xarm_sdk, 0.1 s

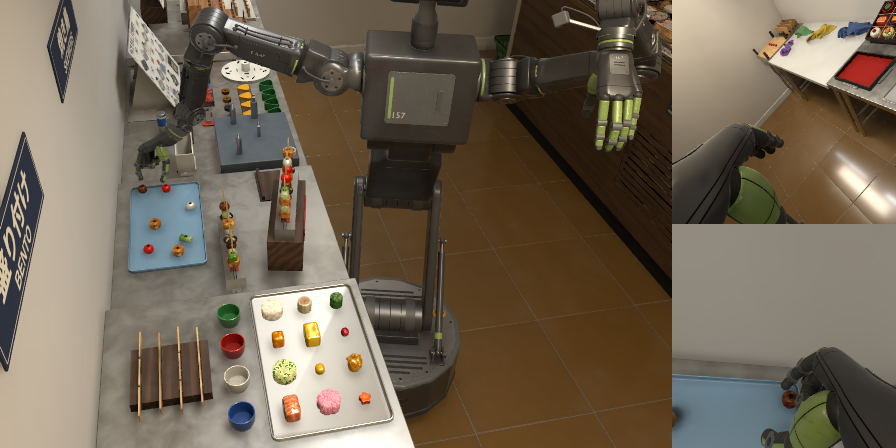R 49 -731 71, 42 -3 -91, -7 -100 0, 31, tips 15 15 124, 16 79 125, 7 44 74, -10 40 66, -21 39 60. L 482 289 553, 0 0 -100, -100 0 0, 96, tips 15 12 123, 21 -106 124, 4 -106 125, -13 -107 122, -28 -104 102. Base. Camera 1566 -160 1161, -78 -2 -63, -5 100 3
right.set_servo_cartesian([49.2, -731.4, 71.1, 179.7, -25.0, -3.9])
right.set_gripper_position(278)
right.move_thumb(15.3, 14.7, 124.4)
right.move_index(15.5, 78.7, 125.4)
right.move_middle(6.6, 43.6, 74.0)
right.move_ring(-10.1, 39.9, 65.8)
right.move_little(-21.5, 38.9, 59.8)
left.set_servo_cartesian([481.6, 288.6, 553.4, 179.9, 0.0, -90.0])
left.set_gripper_position(850)
left.move_thumb(15.1, 12.0, 123.1)
left.move_index(21.1, -105.7, 124.2)
left.move_middle(4.0, -106.2, 125.3)
left.move_ring(-12.5, -106.9, 121.5)
left.move_little(-28.1, -104.4, 102.2)
base.move(0.0, 0.0, 0.0)

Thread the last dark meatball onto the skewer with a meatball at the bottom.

right.set_servo_cartesian([34.4, -753.9, 64.5, 179.8, -24.9, -13.4])
right.set_gripper_position(279)
right.move_thumb(15.4, 14.0, 124.5)
right.move_index(15.5, 79.5, 125.9)
right.move_middle(6.6, 43.6, 74.1)
right.move_ring(-10.2, 39.9, 65.4)
right.move_little(-21.2, 39.0, 60.0)
left.set_servo_cartesian([481.7, 288.6, 553.3, 179.9, 0.0, -90.0])
base.move(0.1, -0.1, 0.0)
